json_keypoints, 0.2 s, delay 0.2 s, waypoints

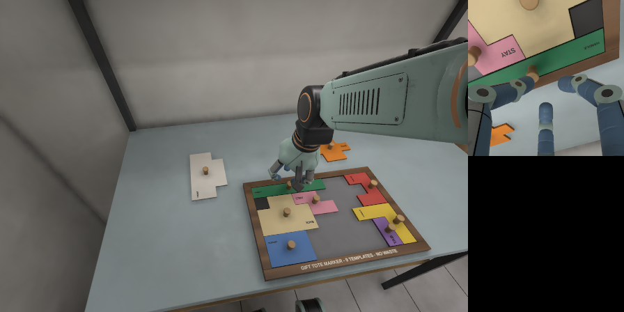R 408 -6 70, 18 2 -98, 78 60 16, 32, tips 0 -24 147, 21 12 147, -21 12 147. Base. Camera 81 196 528, 67 -12 -73, -17 -99 0
{"arm": {"points": [386.0, -8.5, 188.2, 387.7, -21.6, 66.1, 428.3, 9.7, 74.4], "thumb": [0.0, -23.8, 146.9], "index": [20.9, 12.4, 146.9], "middle": [-20.7, 11.9, 146.9]}, "base": [0.0, 0.0, 0.000]}

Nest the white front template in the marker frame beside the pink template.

{"arm": {"points": [371.8, 51.7, 187.4, 418.0, 47.9, 73.7, 455.5, 72.5, 100.0], "thumb": [0.0, -24.6, 146.8], "index": [20.3, 11.7, 146.2], "middle": [-20.7, 12.0, 147.1]}, "base": [-0.1, 0.6, 0.000]}
